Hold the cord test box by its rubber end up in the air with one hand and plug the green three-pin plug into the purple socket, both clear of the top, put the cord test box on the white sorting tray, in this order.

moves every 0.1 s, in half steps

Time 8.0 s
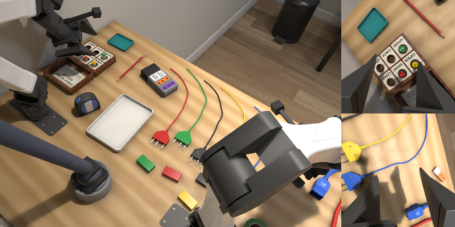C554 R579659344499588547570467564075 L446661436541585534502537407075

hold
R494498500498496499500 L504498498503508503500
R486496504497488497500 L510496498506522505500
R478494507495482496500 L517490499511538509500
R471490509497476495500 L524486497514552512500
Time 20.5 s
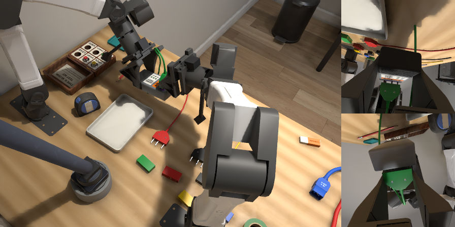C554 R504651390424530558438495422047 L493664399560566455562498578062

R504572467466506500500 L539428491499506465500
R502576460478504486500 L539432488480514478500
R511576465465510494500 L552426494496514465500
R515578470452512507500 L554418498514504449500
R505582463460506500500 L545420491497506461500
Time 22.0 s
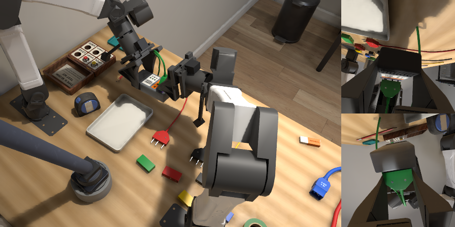C554 R504652389424529558438496422047 L492664399558566452563501578062

R515578470453512510500 L558412499514504446500
R503580463463506500500 L549418492498508459500
R504582459475506489500 L546424489479516472500
R511580465463512497500 L558418494495514459500
R512578471453512510500 L558412499514504446500
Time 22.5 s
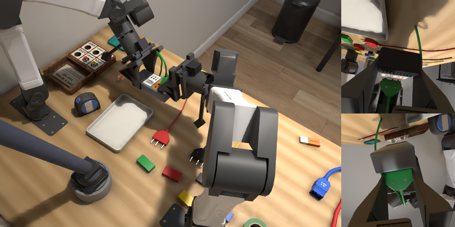C554 R505653389424528558438495421047 L493664399559566454562498578062

R503580463462506502500 L547418490498506459500
R504580459474506491500 L546424489479516472500
R511578465463512497500 L556418495495514459500
R513576472454514508500 L558412499514504446500
R503578466463506500500 L547416490498506459500
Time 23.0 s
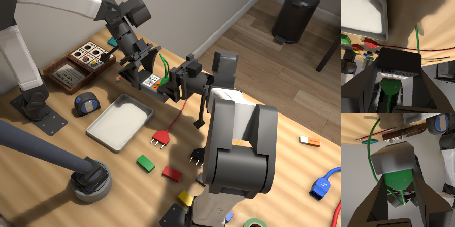C554 R504654389422526557440494420047 L491664398561566456560498580062

R502580460474506491500 L547422490479516472500
R512578468464512499500 L559418495495514459500
R513576472453512510500 L558412499514504446500
R501578464462506502500 L546416489498506459500
R501578459475506489500 L546422489479516472500
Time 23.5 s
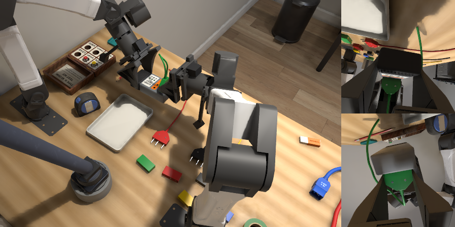C554 R504654388422526557440495420047 L491664398559566454561501579062

R511576465464512499500 L556418495495514459500
R510574472453512510500 L557412501514504446500
R501576464462506502500 L545418491498506459500
R502578460474506491500 L546422489481516473500
R512576468464512499500 L558416497497514461500
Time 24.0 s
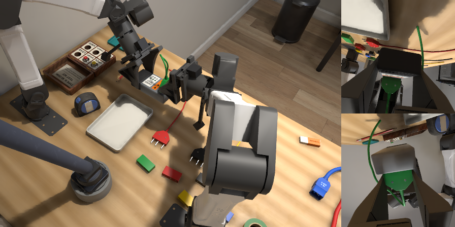C554 R505654388423526559438495421047 L493664399557567452563501577062

R511572475454514511500 L558412502515502445500
R502566473459508508500 L546422495509502452500
R500560472469508500500 L545432496496510468500
R505560475471512497500 L551432499495514469500
R509558477
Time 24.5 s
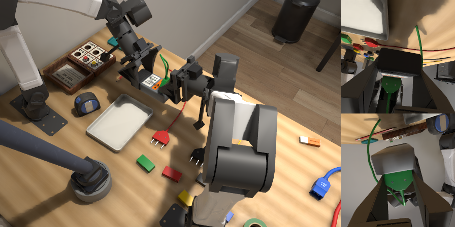C554 R504654388422524558440495420047 L492664399559566455561499579062

hold
R505560475469508500500 L545434493
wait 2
R503536484483506501500 L532452496497506476500
R502514494495502503500 L520472498499504486500
R499492502506498502500 L508488499500502494500
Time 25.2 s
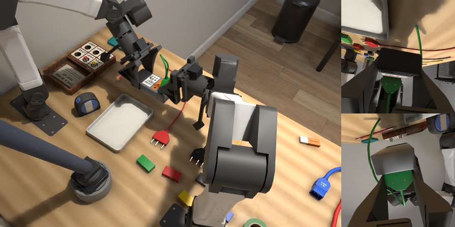C554 R505654388422523558439495421047 L492664398559567454562499579062

R499476507514498502500 L499500502502500501500
R498474509514496502500 L497504503500498503500
R498476509 L499502504
R499488504507498501500 L507490501500500494500
R498498499502500501500 L514482502499502489500
R501500498500500500500 L516480500
R503500500
L516480500
hold
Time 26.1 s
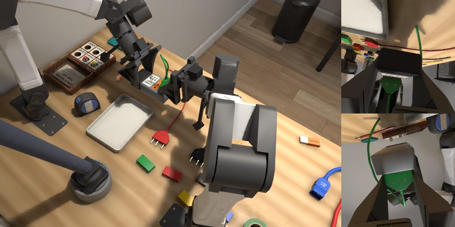C554 R504654388422522558440496420047 L492664398559567454562499579062

R501502498500500500519
hold
hold
hold
R503500497
R511498491
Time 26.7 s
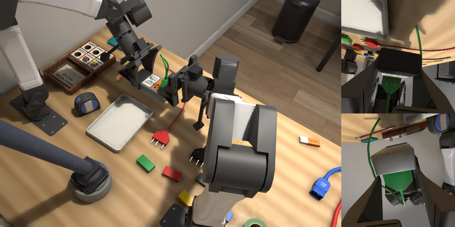C554 R505654388422522558440496420066 L492664398559567454562499579062

R523494483
R537488471499502502500
R548484465502504501504 L515480497499500492500
R557480457502508501500 L513480490498492496500
R561476452500512500504 L508482481499484502500
